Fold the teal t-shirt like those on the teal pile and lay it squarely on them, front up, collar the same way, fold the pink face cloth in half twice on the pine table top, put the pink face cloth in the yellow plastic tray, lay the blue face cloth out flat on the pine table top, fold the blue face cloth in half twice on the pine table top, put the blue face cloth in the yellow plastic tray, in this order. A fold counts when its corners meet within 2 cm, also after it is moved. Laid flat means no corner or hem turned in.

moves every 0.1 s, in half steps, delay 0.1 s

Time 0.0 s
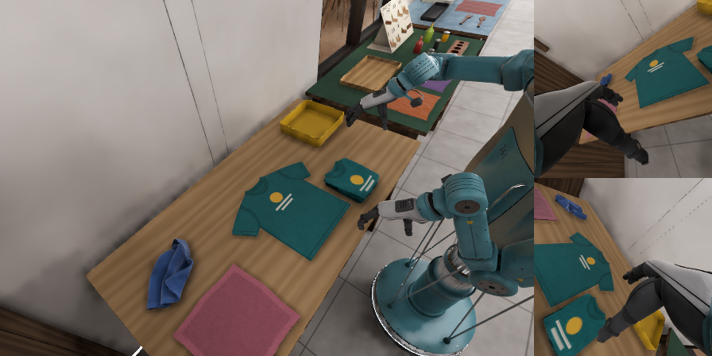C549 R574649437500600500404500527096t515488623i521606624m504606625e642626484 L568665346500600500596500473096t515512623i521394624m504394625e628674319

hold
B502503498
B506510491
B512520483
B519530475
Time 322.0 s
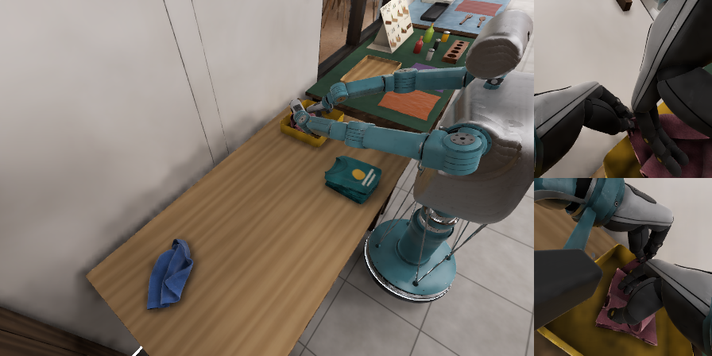C549 R540718527493599489419501558041t515519624i521575625m504575625e636661523 L520704540492574566536564432000t516462625i523448626m504450626e570661438

R498508501
R498508501
R496508501
R494506502
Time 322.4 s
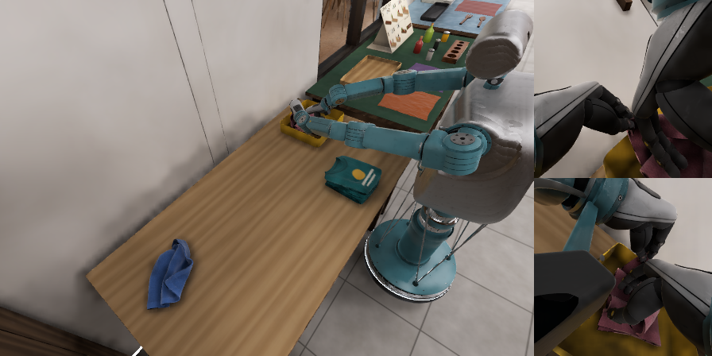C549 R539719528493599490420500560041t515519624i521575625m504575625e635662521 L520704540492574566536564432000t516462625i523448626m504450626e570661438

R495504504
R494502505
R491500505
hold
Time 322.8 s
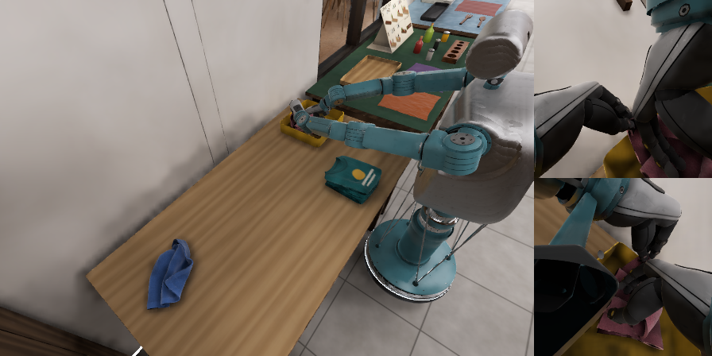C549 R538720528493599490420500560041t515519624i521575625m504575625e634662519 L520704540492574566536564432000t516462625i523448626m504450626e570661438

hold
hold
hold
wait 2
Le500508497
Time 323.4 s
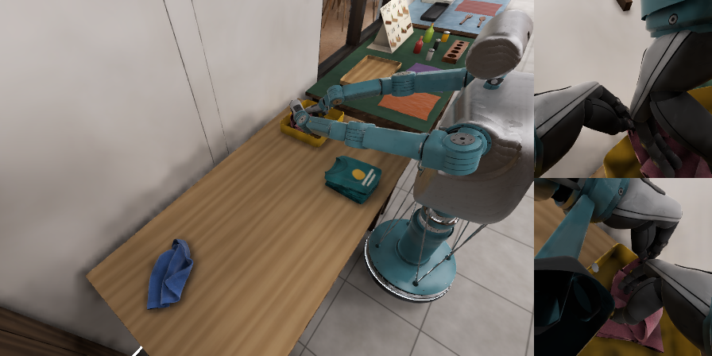C549 R537720529492599490420500560041t515519624i521575625m504575625e633661518 L520704540492574566536564432000t516462625i523448626m504450626e570661438

hold
hold
Le500508497
hold
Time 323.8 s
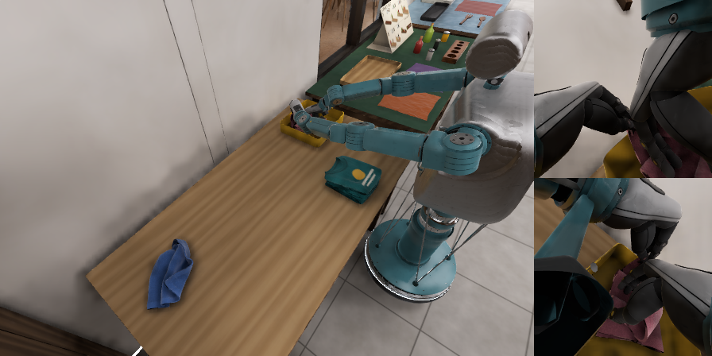C549 R537720529493599490420500560041t515519624i521575625m504575625e633661518 L520704540492574566536564432000t516462625i523448626m504450626e570662437

hold
R497500500500498503500 L499498496510502503500e500520490
R496500501499496506500 L497496490519504505500
R497502502498494507500 L492496486523502507500
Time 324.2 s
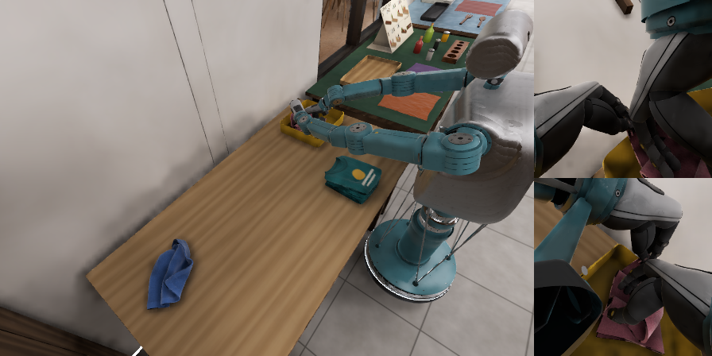C549 R537720529491599490419499559041t515519624i521575625m504575625e633661518 L520704540492571570535567435000t516462625i523448626m504450626e571664436

R495502504498494507500 L493494488522502506500
R495504504498494507500 L498496491515502503500
R496504501498494507500 L501496494510502503500
R496506501498496507500
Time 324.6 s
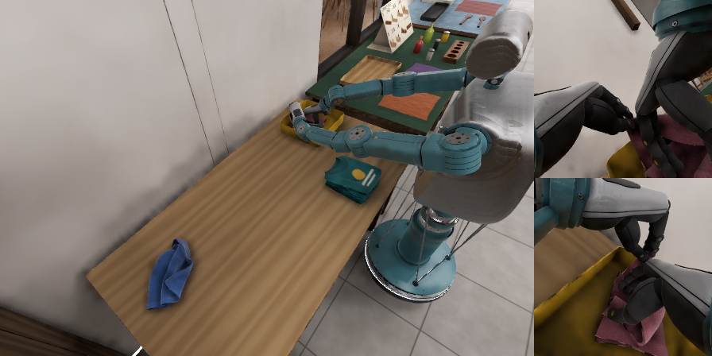C549 R536721529487598488417496556041t515519624i521575625m504575625e635663519 L519702538491561579531577444000t516462625i523448626m504450626e573668437

R497508502498496507500
R495510504498496504500
R495510504498496504500
hold
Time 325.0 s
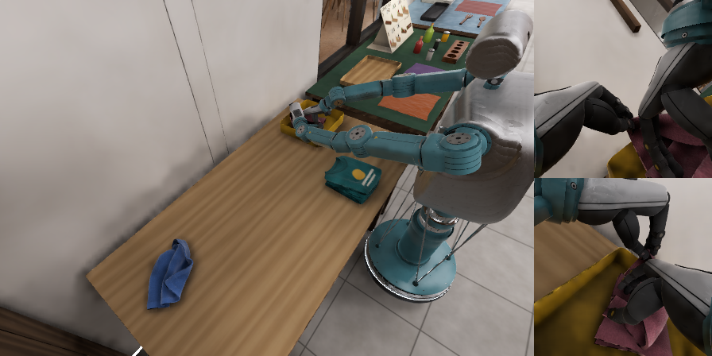C549 R535723529484598486415494553041t515519624i521575625m504575625e635664520 L519702538490560579531578445000t516462625i523448626m504450626e573668437

hold
R500502500
hold
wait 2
R500502500499498498500e495490496
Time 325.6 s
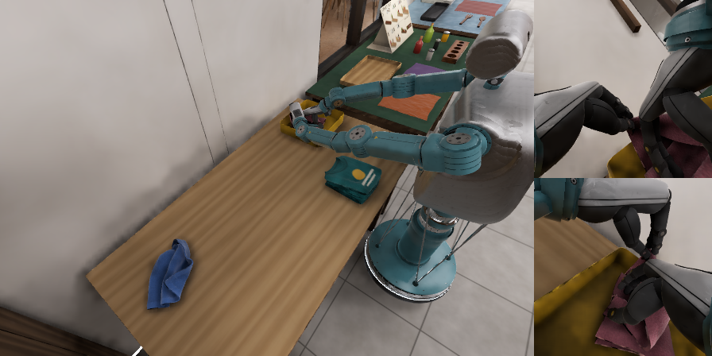C549 R534723529483597485415493553041t515519624i521575625m504575625e635665519 L519702538490560579531577445000t516462625i523448626m504450626e573668437

R498502501498498497500e489486493
R498500501498500497500
hold
Rm499500501
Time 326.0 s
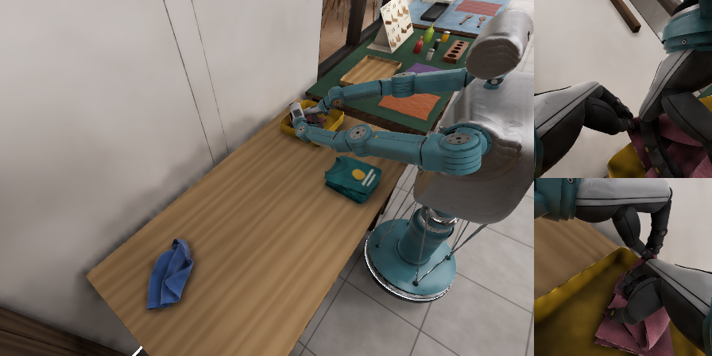C549 R534723530484597484415495552041t515519624i521575625m504575625e634663518 L519702538490560579531577445000t516462625i523448626m504450626e574668438

hold
Rt500497500i500502500m500503501
R502502499500498500500t500490500i500508500m500510500
R503502498t500483500i500513500m500517500
R506502498500498500500t500480499i500513500m500520499
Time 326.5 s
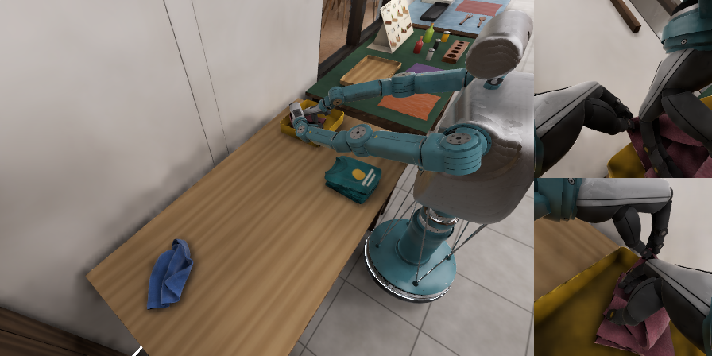C549 R535723529485597484414495552051t515514625i521580626m504580626e634663518 L519702538490560579531578445000t516462625i523448626m504450626e574668438

R506502498t500487499m500516499
R506502498502498499500t500498500m500510499
R506500498i500500499m500504500
R506500498502496499500t500508501i500497500m500496500
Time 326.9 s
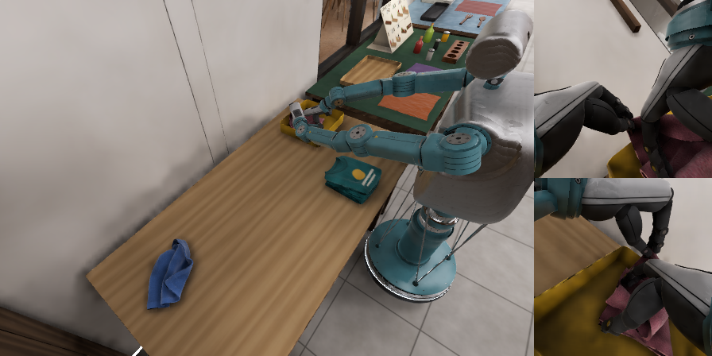C549 R536724529485598484414495550080t515499624i521590626m504598625e635664520 L519702538490560579531578445000t516462625i523448626m504450626e574668438

R505502496t500511501i500494501m500492501
R506502498500498500500t500513500i500493500m500491500
R506500498501498502500t500509500
R506500498t500504500i500497500m500495500
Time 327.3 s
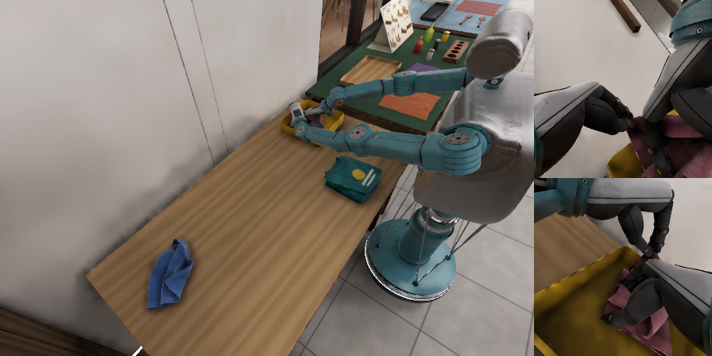C549 R537724529485598485413495549061t515512625i521583626m504591625e637664522 L519702538490560579531578445000t516462625i523448626m504450626e574668438

R505502496500498500500t500502499i500497500m500494500
Rt500500499
Rm500495500
Ri500498500m500496500
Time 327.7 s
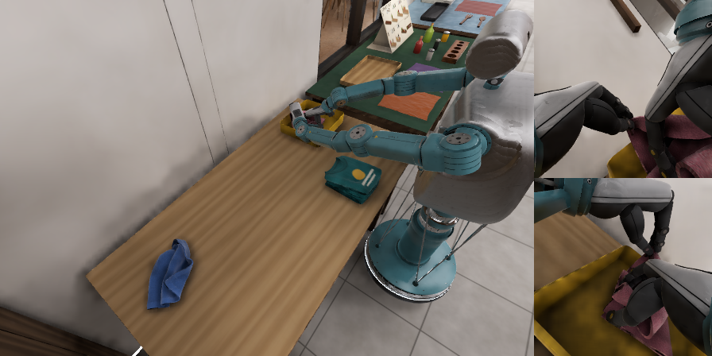C549 R538724528485598485412494548054t515514624i521580625m504586625e638664524 L519702538490560579531578445000t516462625i523448626m504450626e574668438

Ri500499500
Rm500497500
R500498500
R500492500
R498486501
R498482501
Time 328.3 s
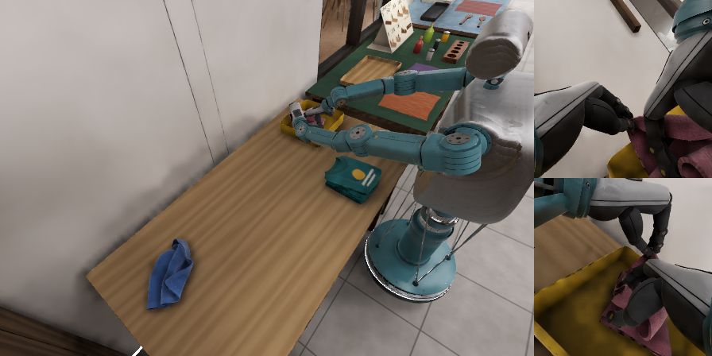C549 R538723528485598485412494548052t515513624i521579625m504583625e638664524 L519702538490560579531577445000t516462625i523448626m504450626e574668438

R498482501m500499500
R498488501
Rt500497500i500504500m500501500
Rt500492500i500510500m500506500
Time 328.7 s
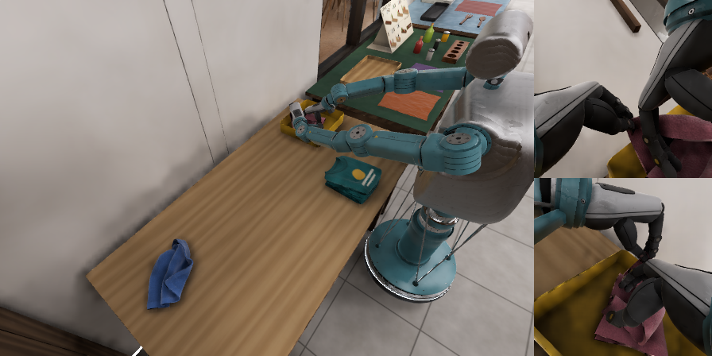C549 R537720528485598485412494548052t515513624i521579625m504582625e638663525 L519702538490560579531578445000t516462625i523448626m504450626e574668438

Rt500490500i500511500m500509500
hold
hold
hold
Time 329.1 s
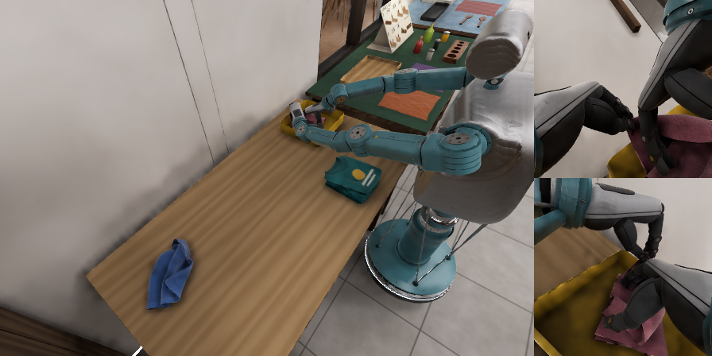C549 R537720528485598485412494548071t515504624i521590625m504590625e638663525 L519702538490560579531577445000t516462625i523448626m504450626e574668438

R505492496t500506500i500497500m500497500
R509484495501500502500t500512500i500491500m500491500
R510480497501498502500t500514500i500488500m500488500
R511482494501498502500t500513500i500488500m500488500
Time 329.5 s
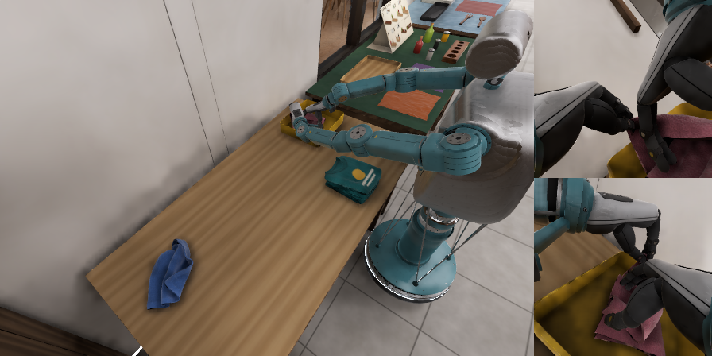C549 R539717528485598485412493548059t515511624i521584625m504585625e639662527 L519702538490560579531578445000t516462625i523448626m504450626e574668438

R512480493501498502500t500510500i500488500m500488500
R516478495502498503500t500509500i500488500m500488500
R522474498502496503500t500508500i500490500m500489500 L501502502e491504489
R526472500501494504500t500503500m500495500 L502502503497498500500e484508479
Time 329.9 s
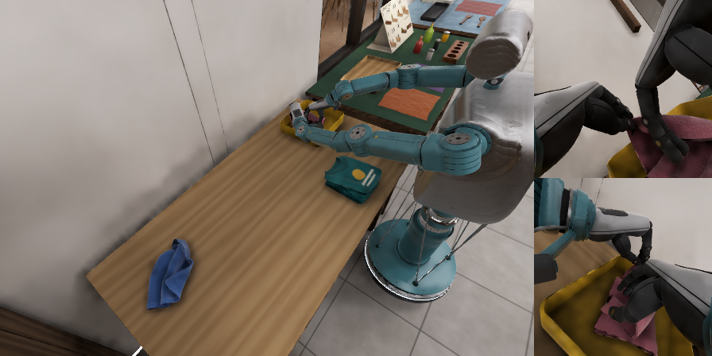C549 R541713527483598487412491546031t515524624i521569626m504570625e643661532 L519702538490560579531578445000t516462625i523448626m504450626e574668438

R532470506499492508500t500502500i500497500m500497500 L504502502493496498500e476510466
R539468511497492510500t500502500 L507498499493496498500
R541472514499490508500i500497500m500498500 L512500499490498497500
R537476519500490510500t500501500i500499500m500499500e548492539 L513500500490498497500
